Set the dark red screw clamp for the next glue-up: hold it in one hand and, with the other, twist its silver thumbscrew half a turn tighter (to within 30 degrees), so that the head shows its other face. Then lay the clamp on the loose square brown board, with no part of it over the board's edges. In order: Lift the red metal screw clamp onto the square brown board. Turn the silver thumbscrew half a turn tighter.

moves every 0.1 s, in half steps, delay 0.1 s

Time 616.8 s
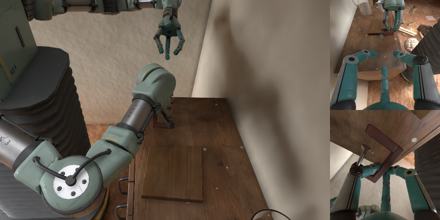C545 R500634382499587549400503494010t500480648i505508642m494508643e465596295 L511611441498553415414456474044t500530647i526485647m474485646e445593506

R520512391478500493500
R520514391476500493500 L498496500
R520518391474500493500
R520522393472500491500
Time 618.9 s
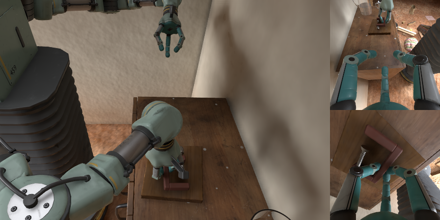C545 R510651337510599507401510492010t500480648i505508642m494508643e457587280 L512610443498553415414456474044t500530647i526485647m474485646e444591507

R500500502500502498500
R500504504500504498500
R500508504
R500508504500504498500
R500508502
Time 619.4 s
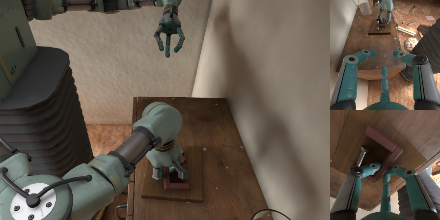C545 R510652338510599506401510493010t500480647i505508642m494508643e458588281 L512610443498553415414456474044t500530647i526485647m474485646e444591507

R498508502
R498494500t500521489
Rt500522489m513488490
hold
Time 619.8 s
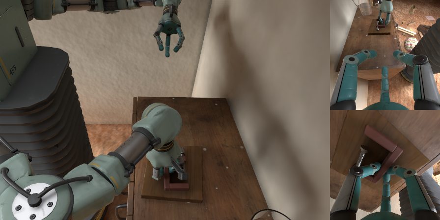C545 R510653338511599506401511494010t500481647i505508642m494508643e458589281 L511610443498553415414456474044t500530647i526485647m474485646e444591507

hold
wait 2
Rt500520489i489490491m512489490
R498498500500500502500t500510496i495494496m506494496
Rt500499500i500500501m500500501
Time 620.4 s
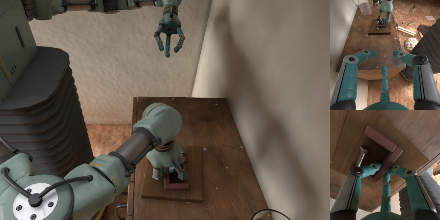C545 R510653338510599506401511494010t500481647i505509642m494508643e458588281 L512610443498553415414456474044t500530647i526485647m474485646e444591507

Rt500498500i501501500m499501500
R496498500t500497500i502501500m498501500
Rt500497499i503502499m497502499
Rt500493499i510504501m490504501
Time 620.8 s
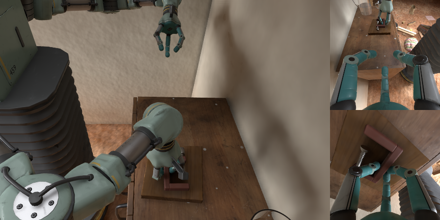C545 R510653338510599506401510494015t500478648i507510643m492510643e458588281 L511610443498553415414456474044t500530647i526485647m474485646e444591507

Rt500492500i515505503m486505503
Rt500494500i514504503m486504503
Rt500498500i510502503
Ri507501502m495501501
